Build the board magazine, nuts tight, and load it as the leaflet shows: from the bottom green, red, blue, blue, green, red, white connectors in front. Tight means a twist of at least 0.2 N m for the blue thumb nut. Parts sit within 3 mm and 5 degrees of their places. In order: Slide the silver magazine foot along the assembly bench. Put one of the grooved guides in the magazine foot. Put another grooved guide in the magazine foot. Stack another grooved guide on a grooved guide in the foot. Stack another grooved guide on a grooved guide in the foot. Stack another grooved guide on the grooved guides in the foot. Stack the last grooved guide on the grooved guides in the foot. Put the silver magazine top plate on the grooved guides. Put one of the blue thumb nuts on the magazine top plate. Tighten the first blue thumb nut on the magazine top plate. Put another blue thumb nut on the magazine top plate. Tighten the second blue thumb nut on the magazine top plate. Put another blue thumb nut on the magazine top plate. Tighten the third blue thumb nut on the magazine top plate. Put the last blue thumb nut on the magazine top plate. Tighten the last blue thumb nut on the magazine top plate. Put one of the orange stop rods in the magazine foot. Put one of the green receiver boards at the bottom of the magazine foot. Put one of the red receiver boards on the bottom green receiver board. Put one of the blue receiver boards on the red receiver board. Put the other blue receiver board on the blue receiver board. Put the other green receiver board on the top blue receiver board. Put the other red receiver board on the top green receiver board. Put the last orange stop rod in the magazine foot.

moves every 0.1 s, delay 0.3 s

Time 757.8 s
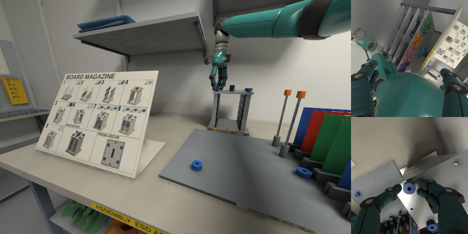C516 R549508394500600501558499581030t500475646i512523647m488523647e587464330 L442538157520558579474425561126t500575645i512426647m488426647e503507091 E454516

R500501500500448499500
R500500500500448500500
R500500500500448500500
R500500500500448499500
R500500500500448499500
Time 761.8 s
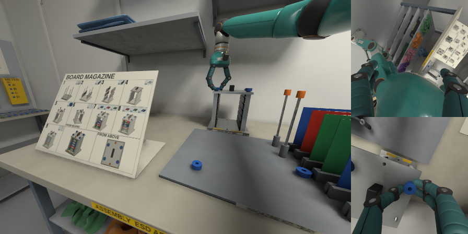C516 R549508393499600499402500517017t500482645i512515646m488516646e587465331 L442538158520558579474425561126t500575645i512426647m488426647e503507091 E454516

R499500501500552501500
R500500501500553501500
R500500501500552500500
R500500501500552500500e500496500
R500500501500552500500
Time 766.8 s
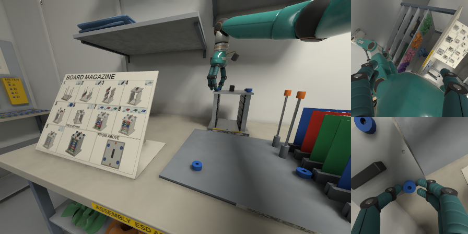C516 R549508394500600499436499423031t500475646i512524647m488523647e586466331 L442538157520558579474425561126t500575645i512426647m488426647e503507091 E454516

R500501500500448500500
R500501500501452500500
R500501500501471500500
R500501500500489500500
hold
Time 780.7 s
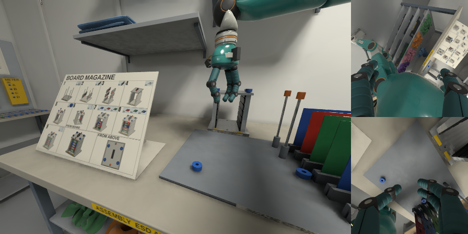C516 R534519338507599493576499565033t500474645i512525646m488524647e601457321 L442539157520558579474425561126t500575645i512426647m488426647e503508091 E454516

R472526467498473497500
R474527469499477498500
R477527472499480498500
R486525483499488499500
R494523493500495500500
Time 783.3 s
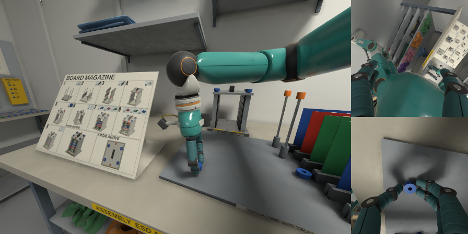C516 R515554315517598496520501598024t500479645i512520646m488519647e578490333 L442539157520558579474425561126t500575645i512426647m488426647e503508091 E454516

Ri500496500m500500499
Ri500496500
Ri500495500
Rt500506498i500497499m500496499
Rt500510497i500495498m500493498
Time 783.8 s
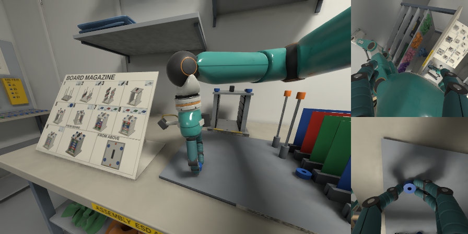C516 R515554315517598496520501598020t500479645i512516647m488517646e578490333 L442539157520558579474425561126t500575645i512426647m488426647e503508091 E454516

Ri500496498
Rt500509497i500494497m500493498
Rt500510497i500492497m500492498
Rt500512496i500491497m500490497
hold
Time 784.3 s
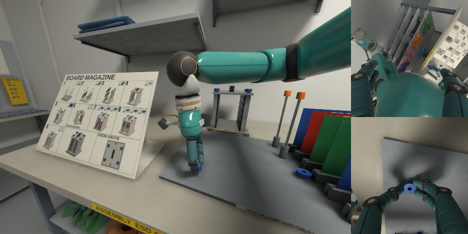C516 R515554315517598496520501598017t500481645i512515646m488516646e578490333 L442539157520558579474425561126t500575645i512426647m488426647e503508091 E454516

Rt500512496i500491497
hold
hold
hold
hold
hold
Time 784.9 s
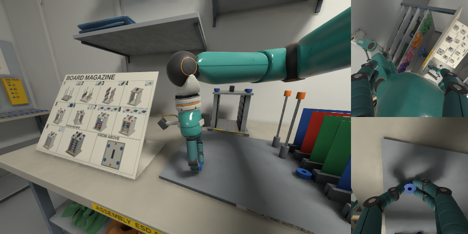C516 R515554315517598496520501598016t500482645i512514646m488516646e578490333 L442539157520558579474425561126t500575645i512426647m488426647e503508091 E454516

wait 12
R500487500
R500473500500499500500
R502463502500497500500
R505460505500493499500
R516464515500486499500
R527471526500479499500t500514495i500489496m500488496
R533476532500475499500t500512495i500490496m500489496
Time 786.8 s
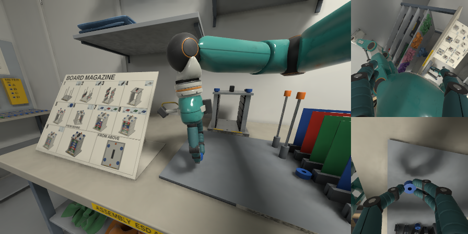C516 R516542316517598496516501599016t500482645i512514646m488516646e579482334 L442539157520558579474425561126t500575645i512426647m488426647e503508091 E454516

R535478533500473500500t500512496
R535479533500470500500t500513495
R534480533500469499500t500515494i500489495m500487495
R534479534500467499500t500513495i500490496m500489496
R533479535500466499500t500515494i500489495m500487495
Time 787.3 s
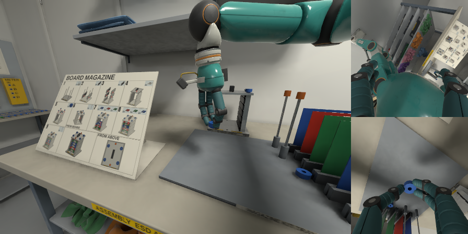C516 R531527331517598504473501596016t500482645i512514646m488516646e598463325 L442539157520558579474425561126t500575645i512426647m488426647e503508091 E454516

R531478536500465499500t500517493i500488495m500486494
R529477537500464499500i500487495m500485494
R525476538500465500500
R523474541501465500500e506493489
R520474541501467499500
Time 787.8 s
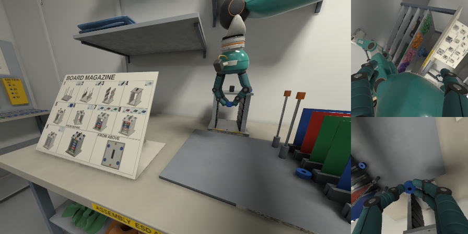C516 R549515351512598513421501561015t500482645i512514646m488515646e608442309 L442539157520558579474425561126t500575645i512426647m488426647e503508091 E454516

R519475541500469499500
R521479541500470499500
R525482542501471499500
R530487540501475499500
R534492538501480499500
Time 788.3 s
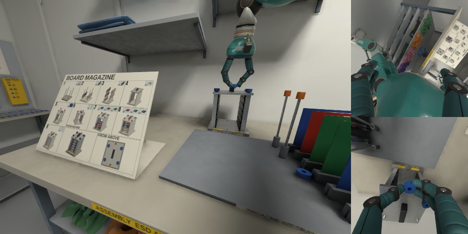C516 R560501374501598518400501504015t500482645i512514646m488515646e609443308 L442539157520558579474425561126t500575645i512426647m488426647e503508091 E454516

R537497537501488499500
R539500535
R538504533
R533507528
R522515518
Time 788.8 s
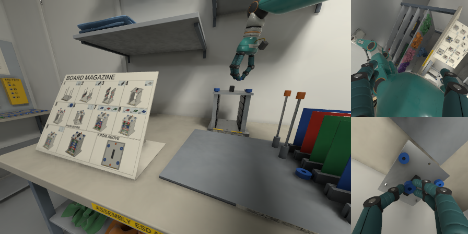C516 R578496396495598517405501468015t500482645i512514646m488515646e604452317 L442539157520558579474425561126t500575645i512426647m488426647e503508091 E454516

R510519509
R504513504t500515494i500489496m500488495
Rt500512496i500492497m500490497
hold
hold
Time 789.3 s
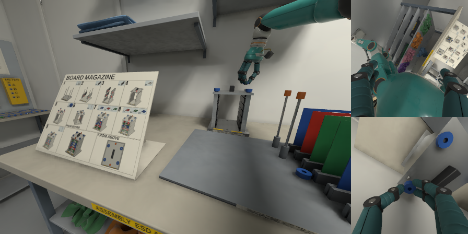C516 R590503406495598518405501468015t500482645i512514646m488515646e599459323 L442539157520558579474425561126t500575645i512426647m488426647e503508091 E454516

Rm500490496
R500502499499500500500
R499504499
R499505500499499501500
R500504499499499501500
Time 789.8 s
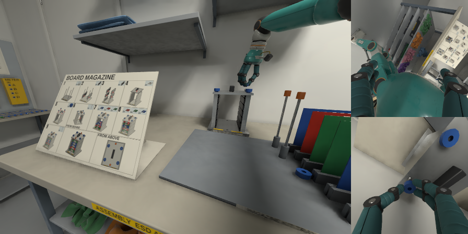C516 R591503407496598518405502468016t500481645i512514646m488515646e599459323 L442539157520558579474425561126t500575645i512426647m488426647e503508091 E454516

R500504499
R500504500499500500500
R500505500
R500505500
R500500500t500514494i500490496m500489495
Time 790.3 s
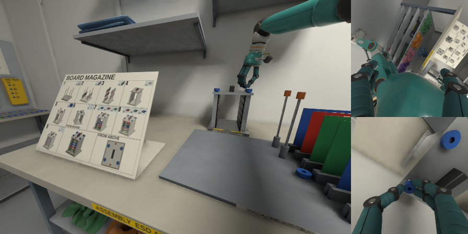C516 R590506406495599516405500467016t500481645i512514646m488515646e599460323 L442539157520558579474425561126t500575645i512426647m488426647e503508091 E454516

Rt500513495i500492497m500490496
hold
Rt500512495
hold
hold
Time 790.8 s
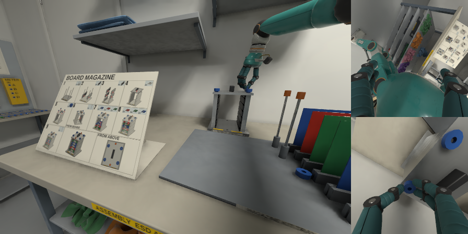C516 R591506406495599515405500467016t500481645i512514646m488515646e599460323 L442539157520558579474425561126t500575645i512426647m488426647e503508091 E454516

hold
hold
R501500500
R500501500
R499501500
R499501500
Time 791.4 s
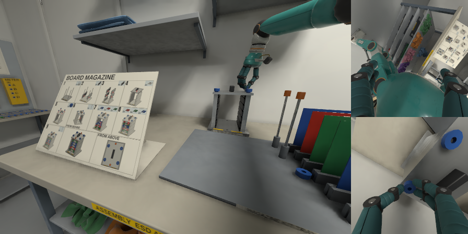C516 R591506406495599515405500467016t500481645i512514646m488515646e599460323 L442539157520558579474425561126t500575645i512426647m488426647e503508091 E454516

R498501501
R499501502
Rt500513495i500491497m500489496
R500501501t500515494i500490496m500488495
Rt500517493i500488496m500486495
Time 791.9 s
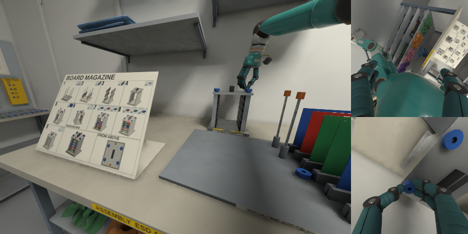C516 R590507406495599515405500467016t500481645i512514646m488515646e599460324 L442539157520558579474425561126t500575645i512426647m488426647e503508091 E454516

R501501501t500518492i500488495
R501501500
R501501499m500486494
R500500498t500515494i500489496m500487495
R499500498t500511496i500492497m500489496
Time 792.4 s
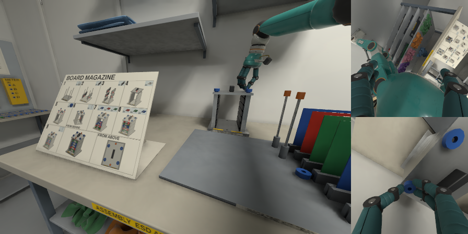C516 R591507406495599515406500467015t500482645i512514646m488515646e599460324 L442539157520558579474425561126t500575645i512426647m488426647e503508091 E454516

R498500500
R498501500
R498501500t500512496m500490496
R499501501t500515495i500491497m500489496
R500501501t500517493i500490496m500487495
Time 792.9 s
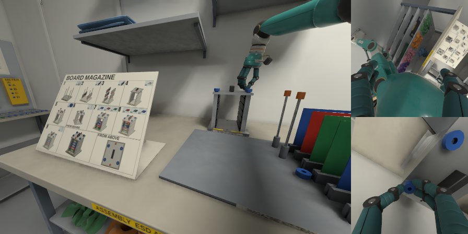C516 R590507406495599515405500467016t500481645i512513646m488515646e600460323 L442539157520558579474425561126t500575645i512426647m488426647e503508091 E454516

Rt500519492i500489495m500486494
hold
hold
R499500501500504501500t500516493i500490496m500487495
R499500501500508501500t500514495i500492498m500489496
R500500500499513502500t500512496i500493498m500491497
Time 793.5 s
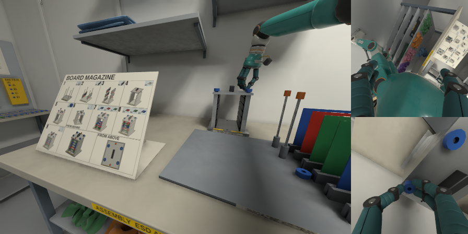C516 R590508406495599515405500468015t500481645i512513645m488515646e599460323 L442539157520558579474425561126t500575645i512426647m488426647e503508091 E454516

R500500500499517503500t500511496i500494498m500492497
R500501501499524505500t500508497i500496498m500493497
R500501501498532506500t500507498i500497499m500494498
R500501501497541507500
R499501501497549509500t500505498
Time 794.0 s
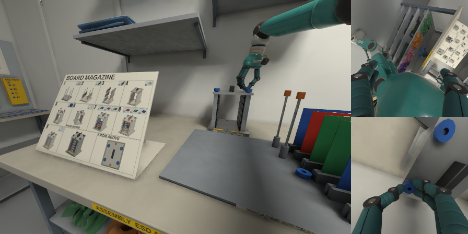C516 R591508406494599515400495496016t500481645i512514646m488515646e599460323 L442539157520558579474425561126t500575645i512426647m488426647e503508091 E454516

R499501501497553509500t500506498
R500501501497553509500t500507498i500495498m500492497
R500501501497553510500i500494498
R500501501497553510500
R500502501497553509500
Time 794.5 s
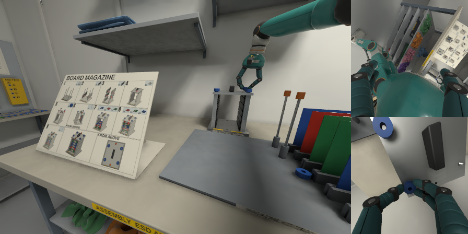C516 R591508406494599515437484576017t500482645i512515646m488516646e599461323 L442539157520558579474425561126t500575645i512426647m488426647e503508091 E454516

R500502501497553509500
R500502501497554510500
R500502501497553509500
R500502501497553509500
R500502500497553509500e502496497
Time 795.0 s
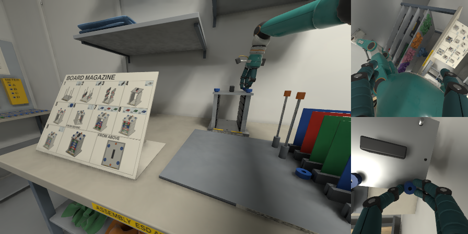C516 R590508406493598516535487593016t500482645i512515647m488516646e600460323 L442539157520558579474425561126t500575645i512426647m488426647e503508091 E454516

R500502500497553509500
R500503500497553510500
R500503500497553510500
R500503500497553509500
R499503500496553509500i500496498m500495499
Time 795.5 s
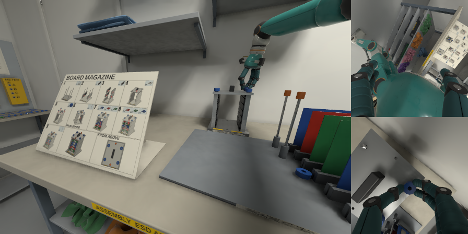C516 R591508406494598518598502519016t500481645i512514646m488515645e601459322 L442539157520558579474425561126t500575645i512426647m488426647e503507091 E454516

R499503500496552510500
R499503500497553510500
R499503500497549509500
R499502501498530505500
R499502501499511502500
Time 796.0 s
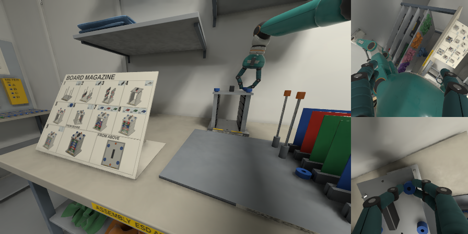C516 R591508406495598517559517421016t500480646i512513645m488514645e601459322 L442539158520558579474425561126t500575645i512426647m488426647e503507091 E454516

hold
hold
R499502501500496500500t500507497i500498500m500497499
R499501501501493499500t500502499i500499500m500499500
R499501501501488498500t500499500i500501500m500501500
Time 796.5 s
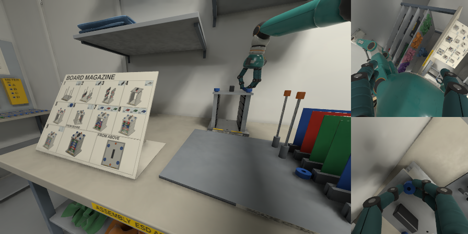C516 R591508406495598517543517411017t500480646i512513645m488514645e600459323 L442539158520558579474425561126t500575645i512426647m488426647e503507091 E454516

R499500501501481497500t500498500i500502500m500502500
R499501501502467494500t500497500i500503500m500503500
R500501501503455492500t500495500i500504500m500505500
R501500501503450492500t500497500e500497498
R501500501503449491500t500498500m500504501
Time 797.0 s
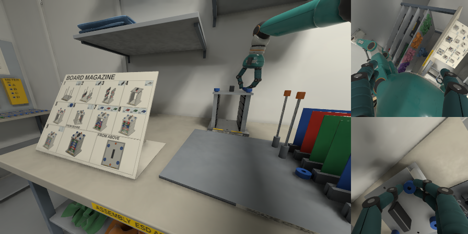C516 R590508406495598517571515431021t500478646i512516645m488516645e600459322 L442539157520558579474425561126t500575645i512426647m488426647e503507091 E454516

R500500500503449491500i500502500
R500500499503449491500i500503501m500502501
R500500500503449491500i500504501m500502501
R500499500503448491500t500501500
R500500500503449492500
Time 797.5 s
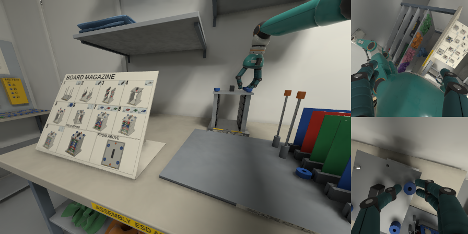C516 R590508406494598517598502520028t500475646i512520646m488521646e601459322 L442538157520558579474425561126t500575645i512426647m488426647e503507091 E454516

R500500500503449492500m500501500
R500500500503448491500m500501500
R500500500503449491500
R500500500503450491500
R500501500503449491500
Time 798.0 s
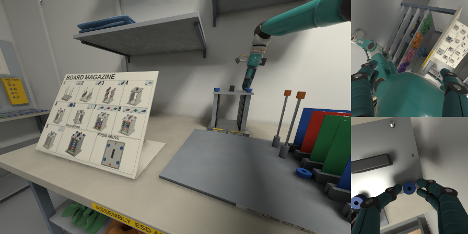C516 R590508406493598517537487592030t500476646i512523646m488523647e600460323 L442538157520558579474425561126t500575645i512426647m488426647e503507091 E454516

R500500500503449491500
R500500500503449491500
R500500500503449491500e498497501
R500500500503449491500
R500499500504449491500
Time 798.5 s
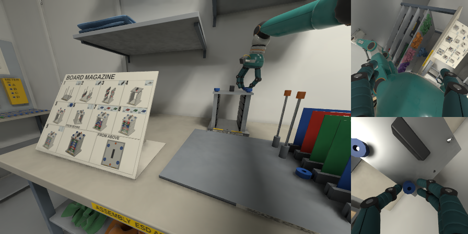C516 R590508406494599515443484581030t500476646i512523646m488523647e599461323 L442538157520558579474425561126t500575645i512426647m488426647e503507091 E454516

R500501500503449491500
R500499500503449491500
R500500500503449491500
R500500500503449491500
R500500500503448491500
